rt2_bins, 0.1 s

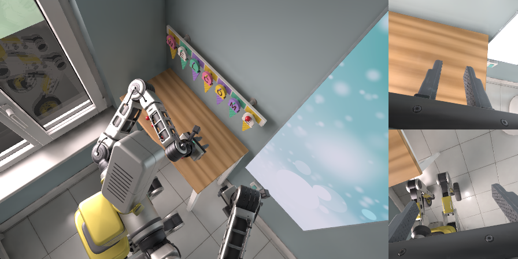R 330 -233 286, 0 0 -100, 0 -100 0, 110. L 416 52 187, 70 9 -70, 12 -99 0, 33. Base. Camera 98 -226 1178, 29 32 -90, 84 -54 8

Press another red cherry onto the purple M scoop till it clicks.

0 128 128 128 128 128 128 0 117 135 113 125 149 128 178 128 128 128
